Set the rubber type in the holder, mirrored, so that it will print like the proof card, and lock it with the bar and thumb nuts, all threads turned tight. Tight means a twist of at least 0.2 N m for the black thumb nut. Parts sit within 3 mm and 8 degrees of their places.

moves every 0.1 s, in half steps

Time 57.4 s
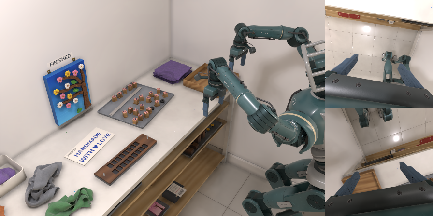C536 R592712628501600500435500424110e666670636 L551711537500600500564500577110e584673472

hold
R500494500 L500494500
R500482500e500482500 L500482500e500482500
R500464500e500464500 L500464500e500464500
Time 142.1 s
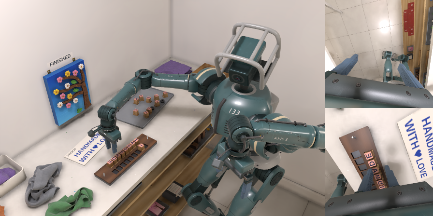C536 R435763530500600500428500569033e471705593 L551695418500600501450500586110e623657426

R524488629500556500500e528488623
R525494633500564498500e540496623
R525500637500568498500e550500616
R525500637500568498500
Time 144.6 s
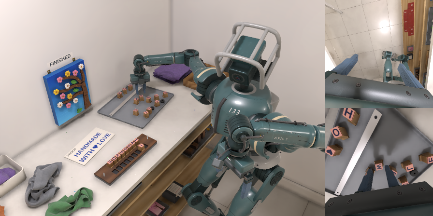C536 R459769658500600500594500533033e534710659 L551695418500600500450500586110e623657426

hold
R500510500
R500522500
R500534500
R500538500
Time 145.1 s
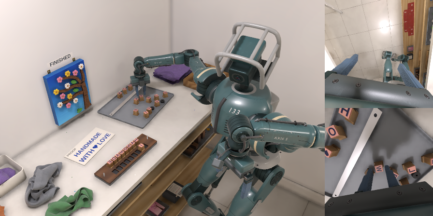C536 R459773658500600500594500533033e534710659 L551695418500600500450500586110e623657426

R500532500e496508498
R500520500
hold
hold
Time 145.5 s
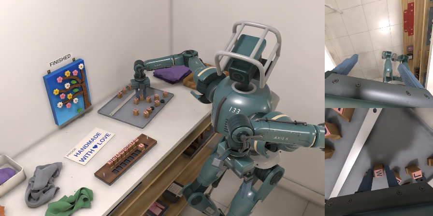C536 R459778658500600500594500533033e533711659 L551695418500600500450500586110e623656426

hold
R500500500500502500480
hold
hold
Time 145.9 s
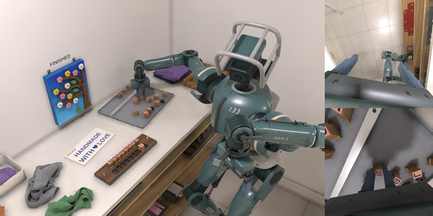C536 R459778658500600500595500532021e533711659 L551695418500600500450500586110e623656426

hold
hold
hold
R500482500
R500460498
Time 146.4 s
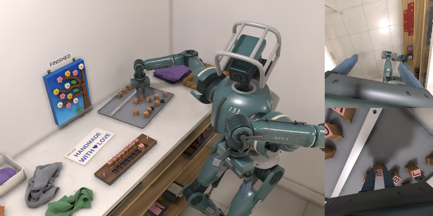C536 R459775658500600500595500532021e533711659 L551695418500600500450500586110e623656426

R502440494
R504432486500496500500
R505438458500482500500e502504500
R508452426500466500500
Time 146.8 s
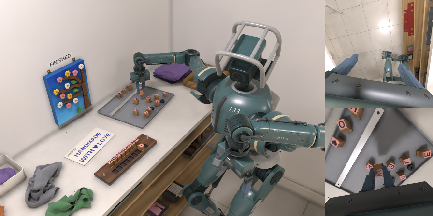C536 R460762652500600500591500541021e535710659 L551694418500600500450500586110e623656426

R510470394500442500500
R516484373500424500500
R515492363500414500500e468496493
R515496363500414498500e458498491
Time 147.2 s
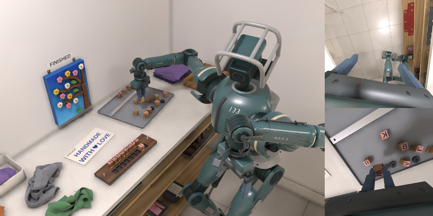C536 R463759625500600501556500583021e531709659 L551695418500600500450500586110e623656426

R513498363500414498500e443494486
R513498363498414500500e435490480
R515498363498414500500
R515496363498414500500
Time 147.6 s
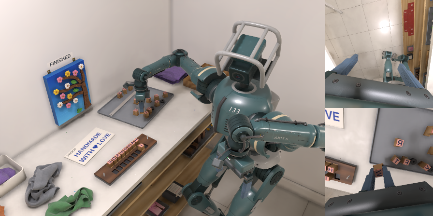C536 R466758596500600501496499600021e517707654 L551695418500600500450500586110e623656426

R515496363500414500500
R515498363500414500500
R515500363500414500500
R514506367498418498500
